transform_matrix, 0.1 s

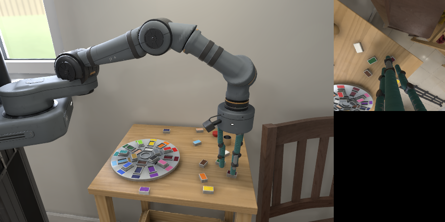R 633 -222 40, -2 0 -100, 78 -63 -2, 35. Base. Camera 307 -753 500, 22 89 -41, 97 -26 -4
matrix: 0.631 0.775 -0.018 0.633 0.775 -0.631 0.002 -0.222 -0.010 -0.015 -1.000 0.040; gripper: 0.035
base: 0.000 0.000 0.000

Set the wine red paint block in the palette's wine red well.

matrix: 0.617 0.787 -0.004 0.638 0.787 -0.617 -0.002 -0.224 -0.004 -0.002 -1.000 0.036
